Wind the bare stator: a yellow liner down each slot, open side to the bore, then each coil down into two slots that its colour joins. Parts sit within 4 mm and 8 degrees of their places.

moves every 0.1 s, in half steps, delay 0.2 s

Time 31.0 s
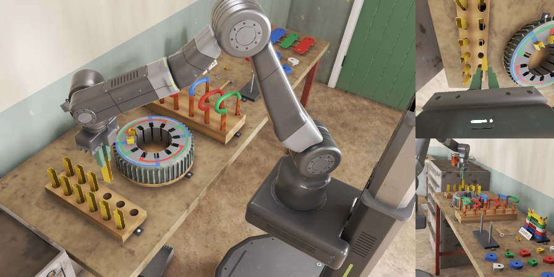C542 R441681421504600502529497596013e520578417

R542498585513404491500
R539500579512410495500
R530504562510426497500
R519508543508452499500
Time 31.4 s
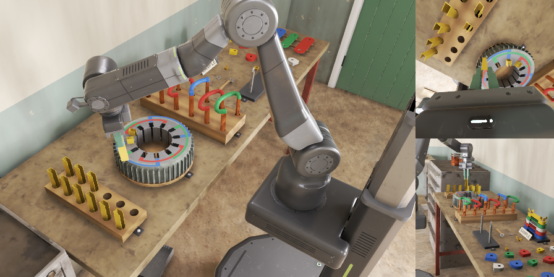C542 R449680439505599513460490591013e526574422

R510510523504474498500
R505504508502490500500
hold
hold
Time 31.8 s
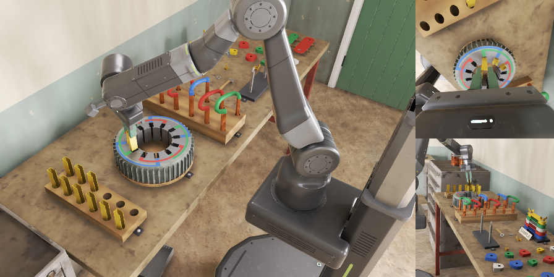C542 R452682447502598518433488573013e527573423

R502498500500500500500
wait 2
R502504500
R502508500
R502506496
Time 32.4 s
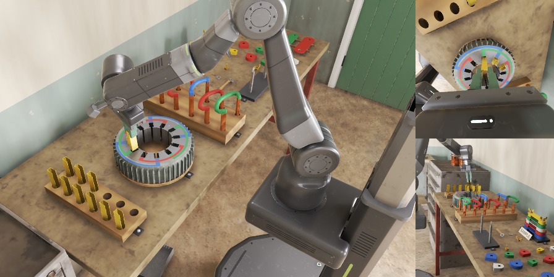C542 R452682447501598519433487573013e527573423

R502502494498500500500
R502504502490498499500
R503506510484498501500
R503504508488500501500
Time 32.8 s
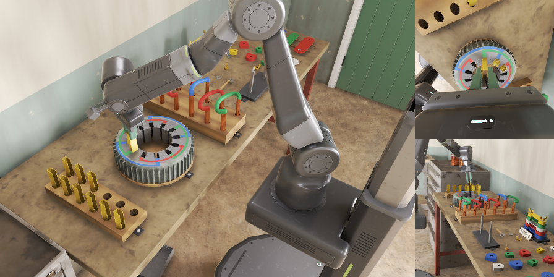C542 R452683447502598518433488573013e526574424

hold
hold
hold
hold
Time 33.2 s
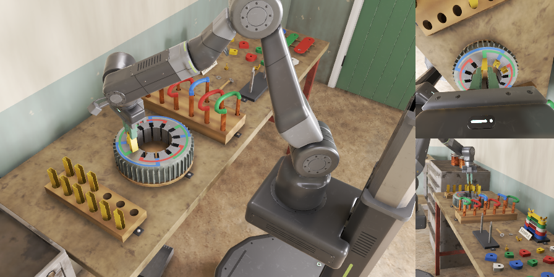C542 R452684448501599511432493573013e526574425

R503510508490500501500
R505524516480498503500
R503542514482498501500
R503554508490500501500
R502556502
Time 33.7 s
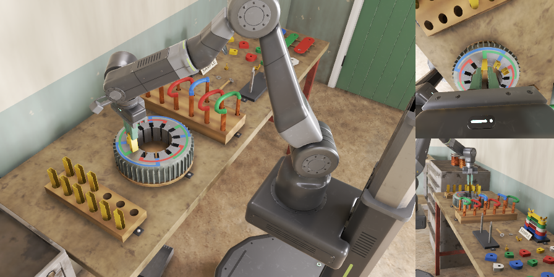C542 R453688450500600502432499573013e524575429

R502546500
R502530500
R502514500500500500511
R504504500
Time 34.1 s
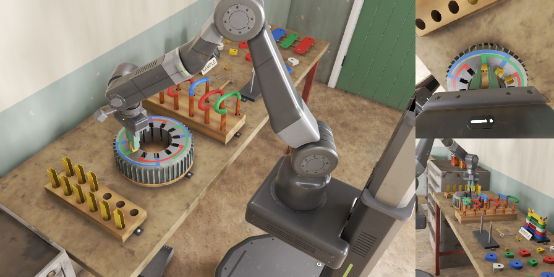C542 R453699450500600499432501573013e518579430

hold
hold
R502498500
hold
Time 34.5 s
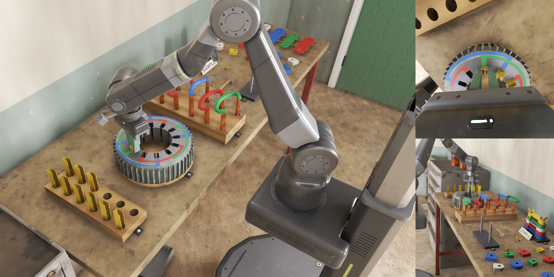C542 R453701450500600499432501573024e518579430

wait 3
R502486500
R502474500
R502466498500504500500
R496466494500510500500
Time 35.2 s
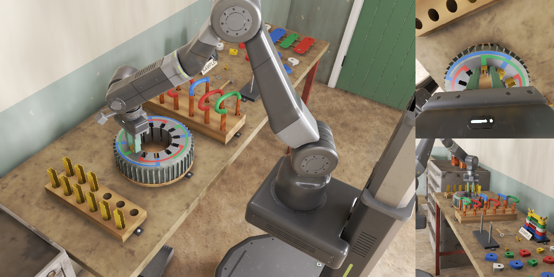C542 R453698450500600499432501573024e519578430

R483478481500524500500
R470492464500544500500
R456498447500568500500
R442498434502586500500
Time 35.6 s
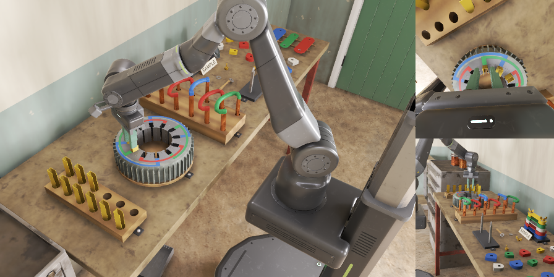C542 R449693446500600499447501585024e519578427

R437498428502594500500
R437500428500596502500
R442498434500590502500
R452498443498576502500
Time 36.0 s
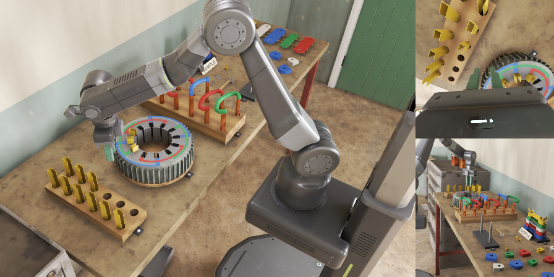C542 R435694431500600500511500599024e512583420

R467504460498554500500
R482512477500534500500
R493526489500516502500
R500536498500504502494
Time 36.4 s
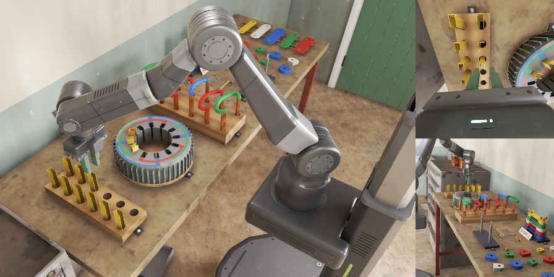C542 R427695422501600500552499586024e506588416

R502532502
R502522502
hold
hold
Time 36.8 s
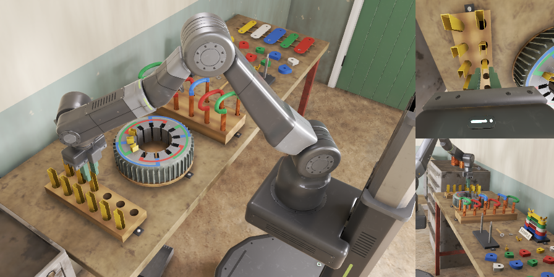C542 R427702422500600500553500585018e503591415

hold
R502498500
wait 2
R504498500500500500497
hold
R502498500
R502498500500500500497
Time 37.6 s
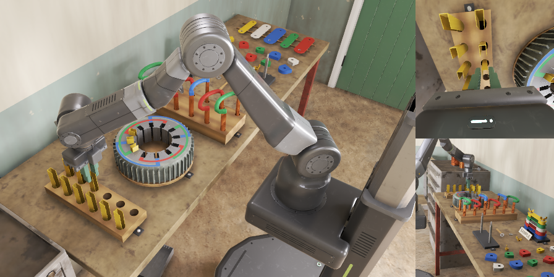C542 R427702422500600500553500585017e503591415

hold
R502498500500500500497
hold
hold
R502490500
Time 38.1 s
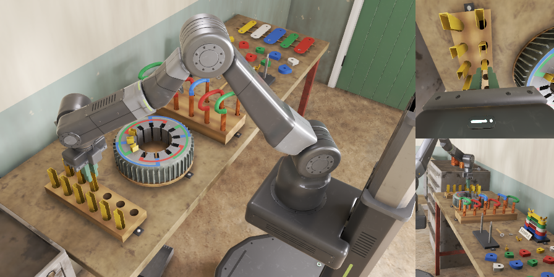C542 R427702421500600500553499585013e503591415

R502476500
R504450502
R504422502500498500500
R512412505500486500500
R525422512500470498500
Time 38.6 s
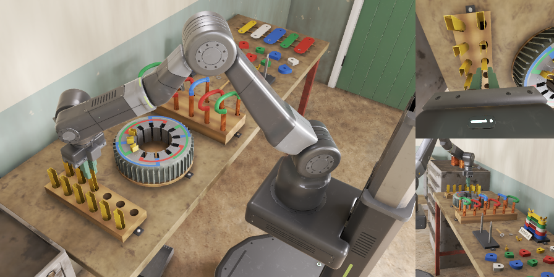C542 R427695422500600500553500585013e507588416

R543446523502446494500
R558472534505420492500
R570490539507402490500
R575496541509396491500
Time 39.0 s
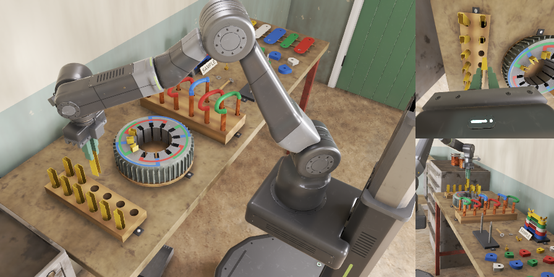C542 R433681425502600502525498597013e516581418

R575498543511392493500
R575498545510392497500
R571498543510396499500
R566498539510404499500
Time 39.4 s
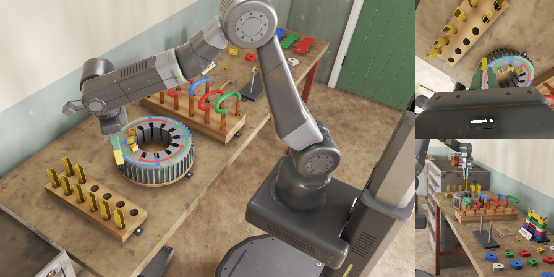C542 R448680434503599511449492586013e528573420

R552504530510422501500
R535510520506448502500
R517510511504472500500
R508504505502488500500
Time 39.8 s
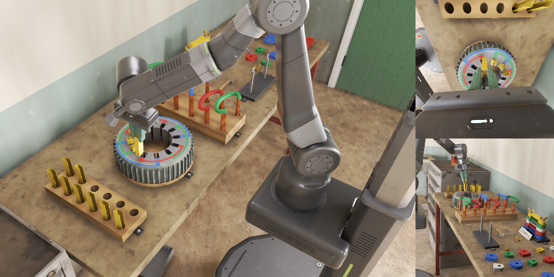C542 R461681442493598517408487537013e539568422

hold
hold
hold
R502504500
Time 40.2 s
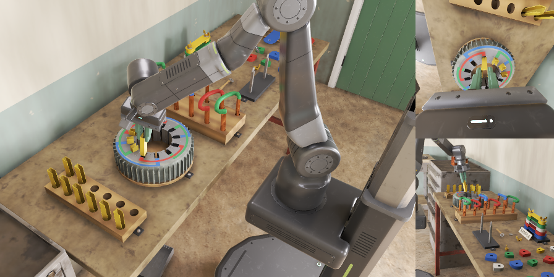C542 R462682442491598517405487529013e539568422

R502508500
R502508498
R502504496498500498500
R502504500492500495500
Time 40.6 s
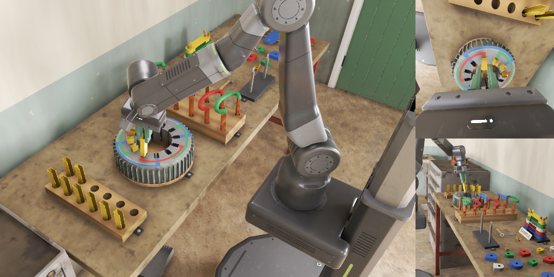C542 R462683442492598517405487529013e539568422

R500506506486500493500
R499504508488500495500
hold
R502498500
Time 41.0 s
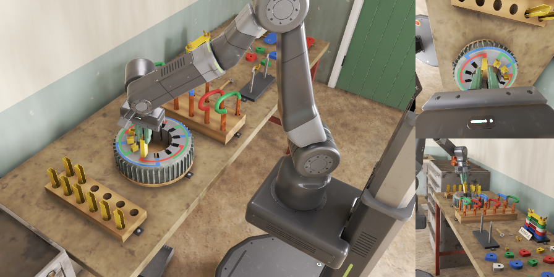C542 R462684443495599510405492530013e536569423

hold
R502500502498500500500
R497510508490498495500
R495524514482498493500
R497542512484500493500
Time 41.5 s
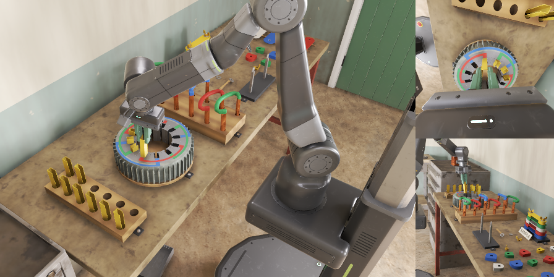C542 R462684443496600509405493530013e535570424

R499554508490500495500
R500556502
R502546500
R504530500
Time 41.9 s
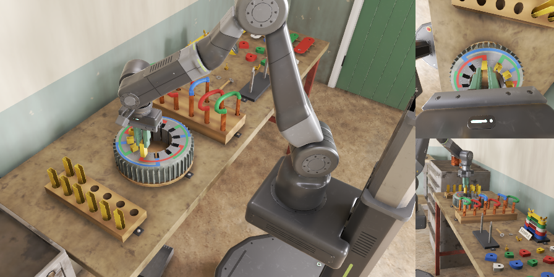C542 R461694445500600499404501529013e526574427

R502514500500500500511
R502506500
R502500500
hold
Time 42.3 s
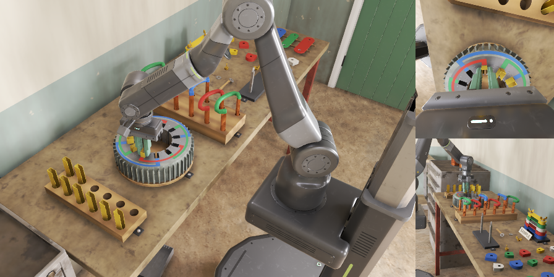C542 R461700445501600499404501529013e523576427

hold
hold
hold
hold
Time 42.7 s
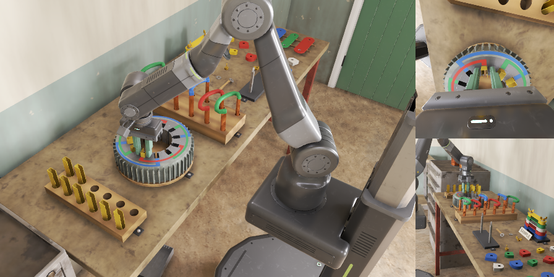C542 R461700445501600499404501529024e523576427

R502486500
R502472500
R500462500500504502500
R496462498500508502500
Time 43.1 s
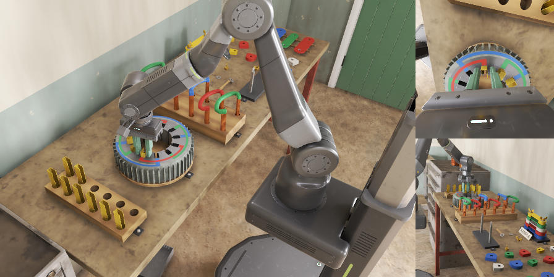C542 R461699445501600499404501529024e525575427

R481474491500524500500
R463490485500546500500
R441498478500570500500
R428498473500588500500
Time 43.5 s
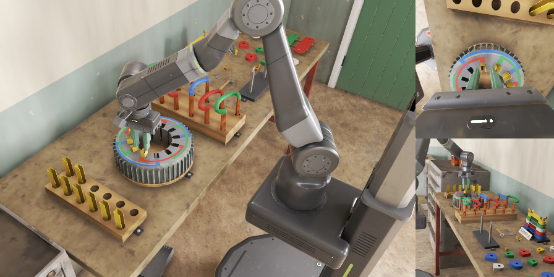C542 R457692444500600499409500542024e525575426

R420500468500598500500
R418500466500602500500
R416498466500602500500
R418498468500602500500
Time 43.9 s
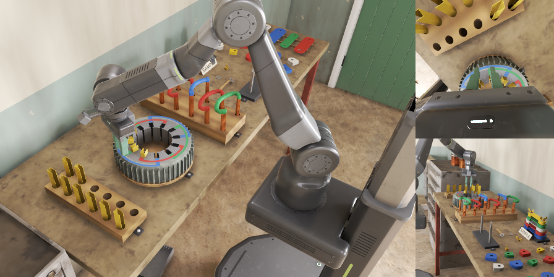C542 R441693438500600500454500589024e514582423

R422498471500598500500
R430500471500588502500
R447506478500568502500
R465514486500548502500
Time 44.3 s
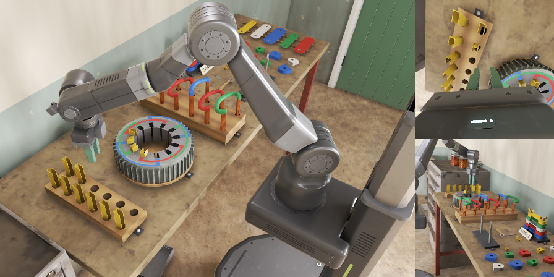C542 R423692431501600500526500597024e503591420

R482530493500526502500
R496540498500508500494
R502534500
R502522502
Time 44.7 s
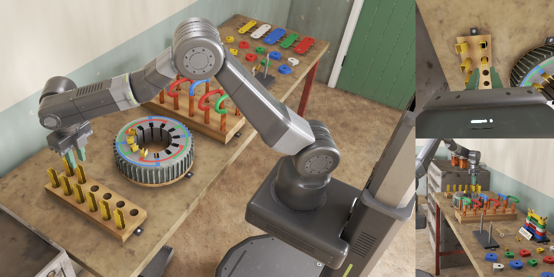C542 R416698428500600500554500584024e498597418

R502510500
hold
R504498500
hold
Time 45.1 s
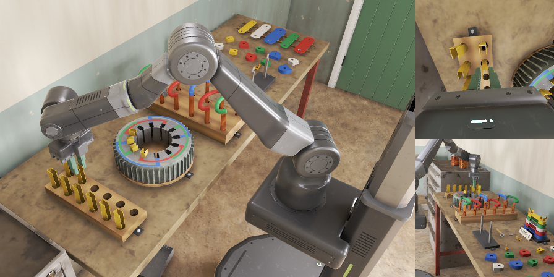C542 R416702428500600500553500585018e496598418

hold
hold
R502498500500504502500
R502498502500506502497
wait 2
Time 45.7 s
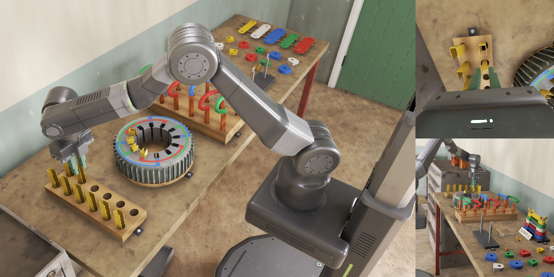C542 R416702428500600500555500584018e497598418

R504498500500500500497
hold
R502498500500500500497
hold
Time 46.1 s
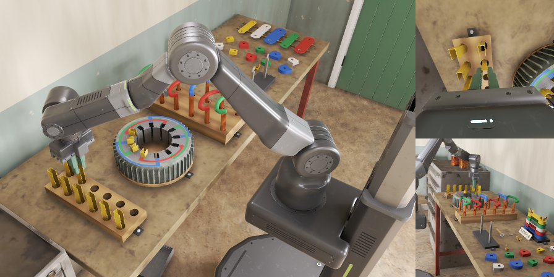C542 R416702428500600500555500583013e497598419

hold
R504494500
R504484500
R504466500
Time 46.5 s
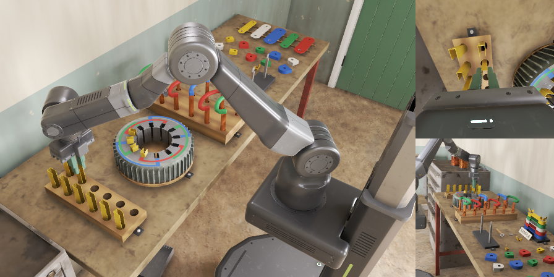C542 R416702428500600500555500583013e497598419

R504438500500498500500
R508414503500492500500
R522404505500476498500
R541408511500456496500
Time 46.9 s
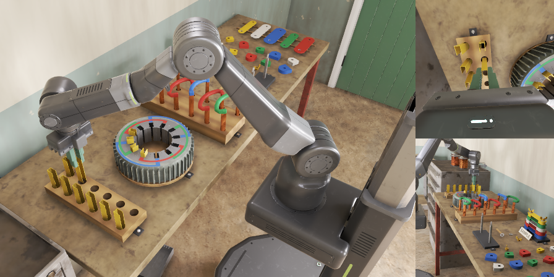C542 R417690428500600500553500585013e501593419

R563428516502432494500
R581454522504412494500
R589478524507400492500
R591492524507396492500
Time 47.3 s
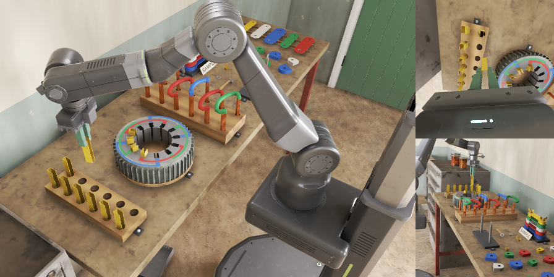C542 R429675432502600503508497600013e513582420

R589498524508394495500
R589498524508394499500
R589498524508394499500
R589498524510396501500
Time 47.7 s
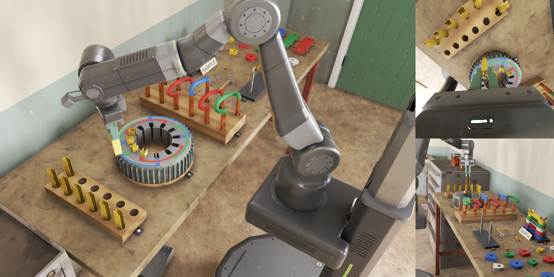C542 R448674437501599510435493576013e529573421

R585502522510398503500
R581506520508402503500
R567522517506418502500
R549534513504438502500
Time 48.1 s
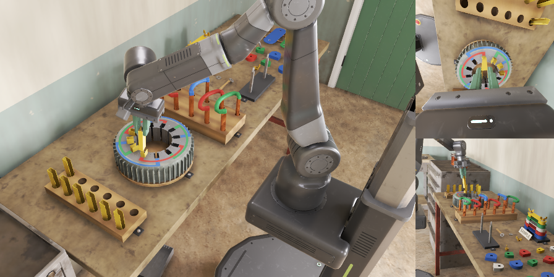C542 R466675441490599513401488510013e547565423

R528532506502462502500
R514524503502484502500
R506512500500496500500
R502504500
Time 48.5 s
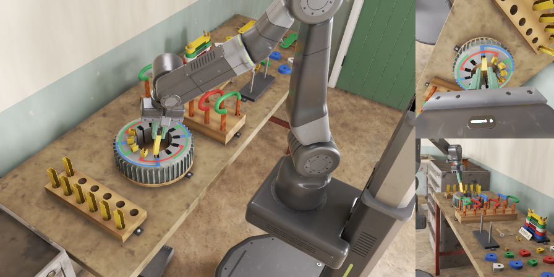C542 R473681443484598511403486478013e551564424

hold
hold
R500498500
R500500498
R500504498
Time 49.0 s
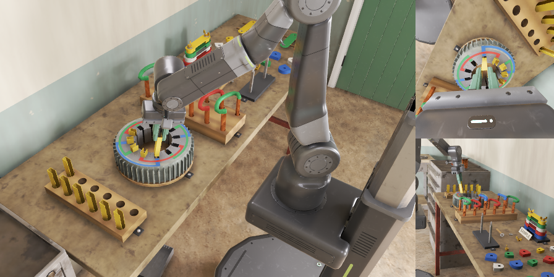C542 R473682443484598511403487478013e551564424

R502508500
R504506498
R504502496498498498500
R500502500494498494500
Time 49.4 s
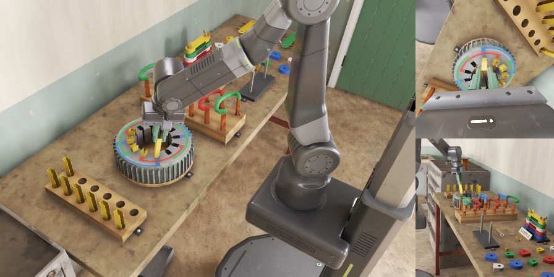C542 R473683443484598511403487478013e550564424

R496506506491498487500
R496506506
hold
R502498500500500500500
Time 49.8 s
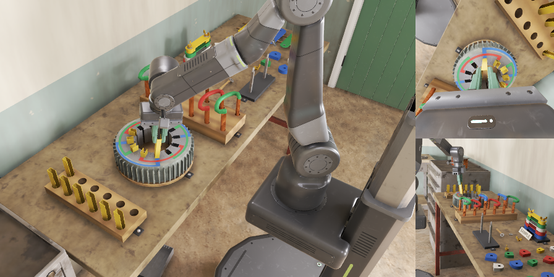C542 R472684443490599506403492477013e546566425

hold
R500500502498500498500
R496510506493500491500
R489524509489500485500
